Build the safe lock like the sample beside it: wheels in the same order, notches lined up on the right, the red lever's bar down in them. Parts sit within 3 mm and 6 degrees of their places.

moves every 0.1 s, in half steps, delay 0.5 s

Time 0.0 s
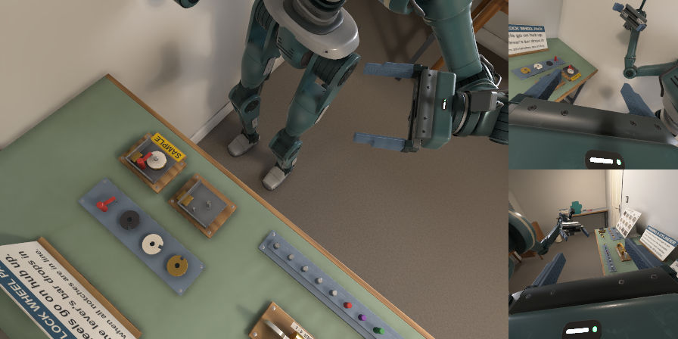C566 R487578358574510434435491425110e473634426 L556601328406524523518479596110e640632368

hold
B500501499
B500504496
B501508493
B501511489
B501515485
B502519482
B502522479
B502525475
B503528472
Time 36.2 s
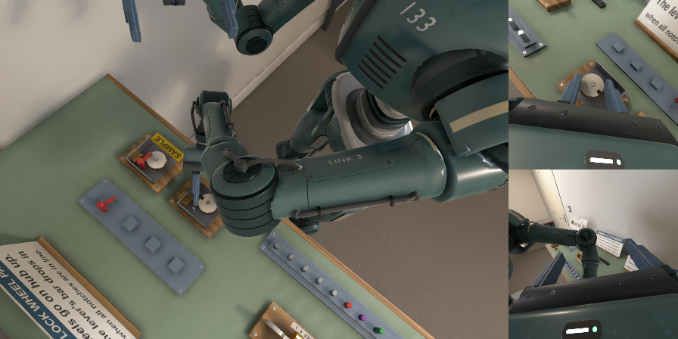C566 R488578330525510404404491474110e515634394 L496675303499564423400501502043e511597284

hold
L500500500500500500500
hold
hold
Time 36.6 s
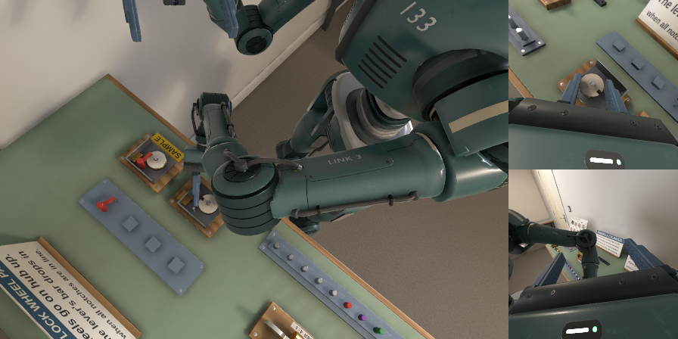C566 R488578330525510404404491474110e515634394 L496676303499564423400501502043e511598285

hold
L500500500500500500510
L500500500500500500507
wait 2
L500496500
L500488500
L497476499501500502481
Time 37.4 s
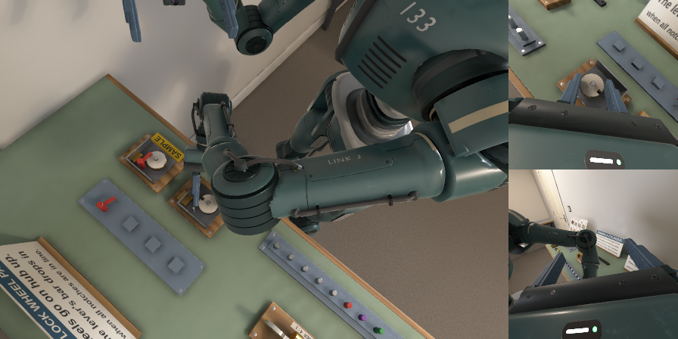C566 R488578330525510404404491474110e515634394 L496676303499564423400501502050e511598285

L496468499501502502500
L485468501500506500500e492460501
L462478500500514500500e488456516
L434490496497522499500e492466520
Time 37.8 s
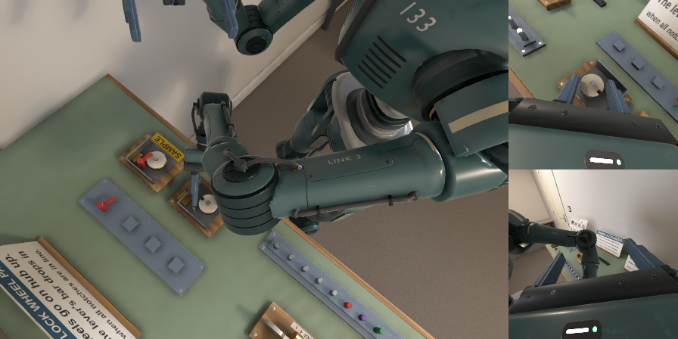C566 R488578330525510404404491474110e515634394 L496675303499564423400501502050e511598285

L408496494496530499500e495488518
L391498495494536502500e497498518
L385500495495540504500
L383500496497542503500
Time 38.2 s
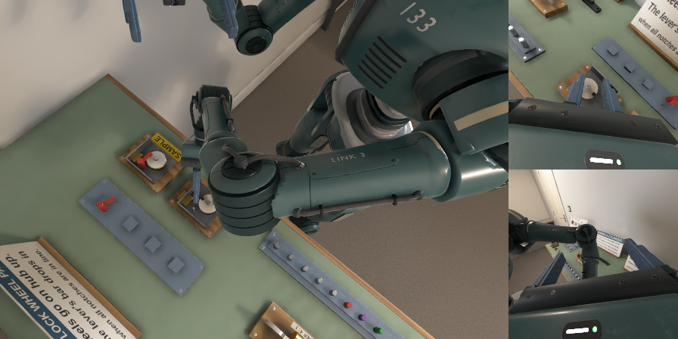C566 R488578330525510404404491474110e515634394 L492669303494564424400500507031e509591285

L383498496497542503500e499508504
L385498495495540504500e504522494
L391502495497538503500e506536487
L406506495497534503500
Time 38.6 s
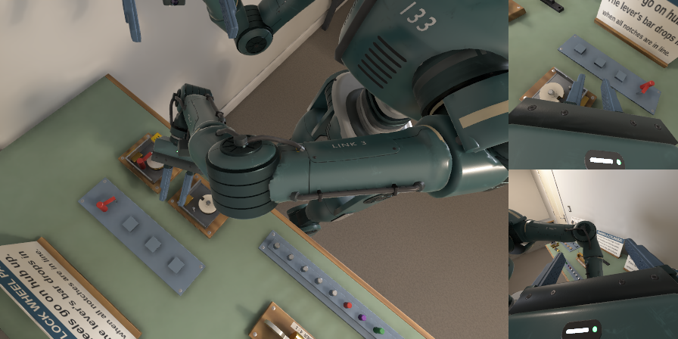C566 R488578330525510404404491474110e515634394 L471669302476561425405500531031e508589288

L431508495497524503500
L458506499499516503500
L482504502
hold
